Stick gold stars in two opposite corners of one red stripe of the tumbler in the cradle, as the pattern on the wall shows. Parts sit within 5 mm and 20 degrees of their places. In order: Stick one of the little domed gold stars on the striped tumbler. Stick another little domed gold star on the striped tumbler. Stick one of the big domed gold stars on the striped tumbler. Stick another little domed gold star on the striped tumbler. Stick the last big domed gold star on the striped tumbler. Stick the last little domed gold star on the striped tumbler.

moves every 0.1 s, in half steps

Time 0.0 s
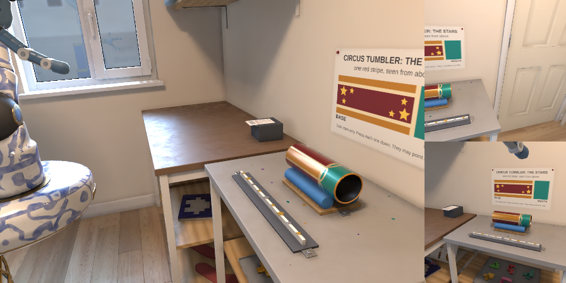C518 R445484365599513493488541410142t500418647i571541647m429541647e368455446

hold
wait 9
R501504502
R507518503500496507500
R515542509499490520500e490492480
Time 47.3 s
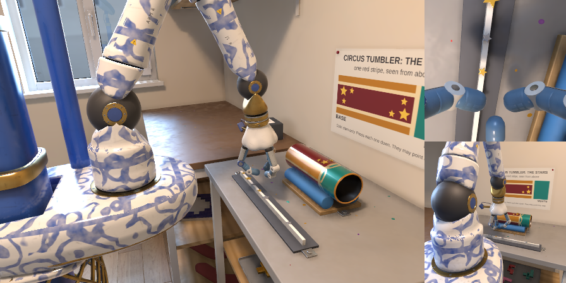C518 R529589438509599509599492487020t500482633i515509633m484509633e483457423

R484562505496502524500
R492546503499500513500
R497524499
hold
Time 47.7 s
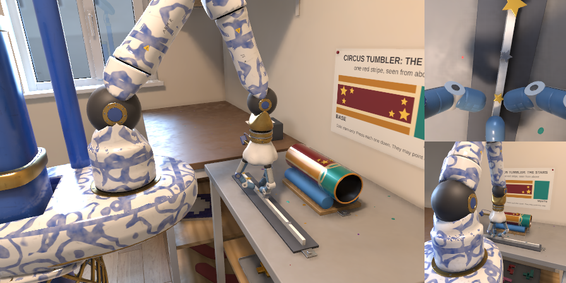C518 R526599439497600507599504486020t500482633i515509633m484509633e493464426

hold
hold
R501502502500502500500
R502506503500504500500
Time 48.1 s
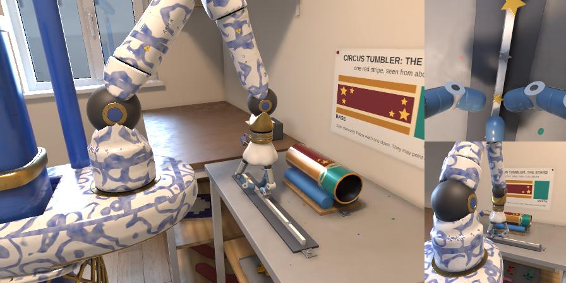C518 R526600439497600507599504485020t500482633i515509633m484509633e494464426

R503508505502504499500
R502506503
R500504500
R500504500
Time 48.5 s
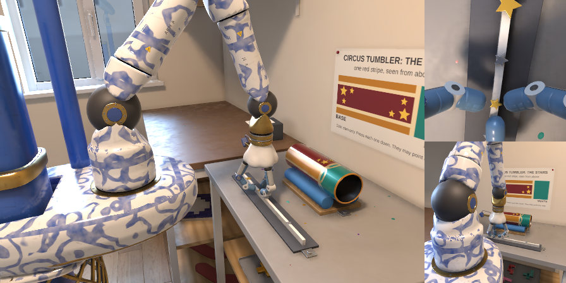C518 R527601440498600508599504484020t500482633i515509633m485509633e495465426

R500506500
R500506500
R500498500
hold
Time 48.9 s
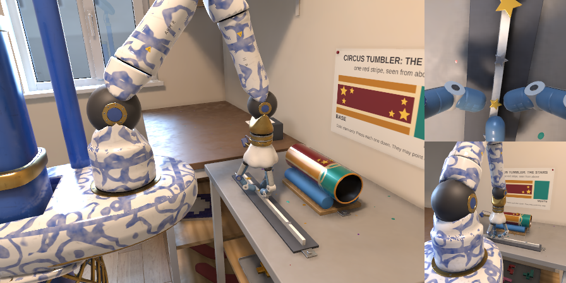C518 R527601440498600508599503484020t500482633i515509633m485509632e495465426

hold
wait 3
R500502500
R499504498498502501500
R500500500500500500500
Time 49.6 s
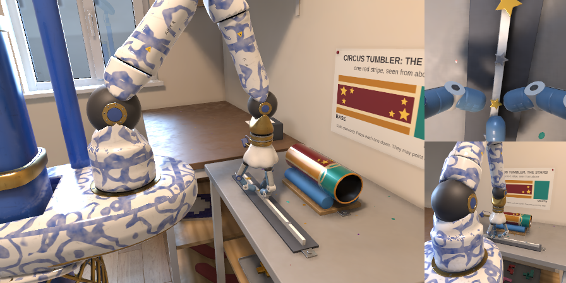C518 R527601439497600507599504483019t500482633i515509633m485509632e495465426

R500498500500500500500
Rm499500501
R500500500
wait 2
Rt500502500i499499500m501499500
Rt500505500i495497500m504497500
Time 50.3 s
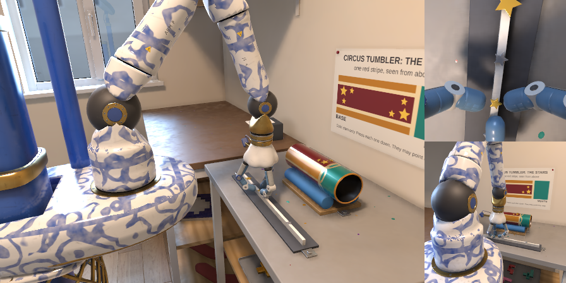C518 R527601439498600507599504483019t500482633i515508633m485509633e495465426

Rt500505500
Rt500505500i495498500m504498500
Rt500505500i495497500m504498500
Rt500505500i495497500m504498500
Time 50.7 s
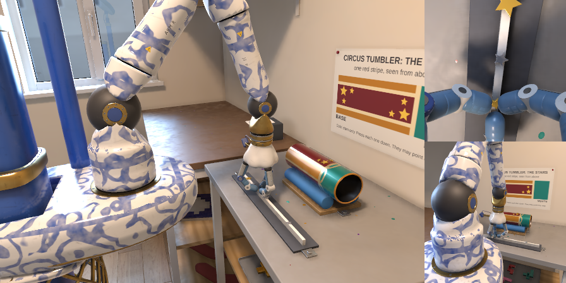C518 R527601440498600507599504483008t500488633i510506633m489506633e495465426

Rt500500499i499499500m504498500
Rt500499499m504498500
Rt500503498i497498497m502499499
Ri496498497
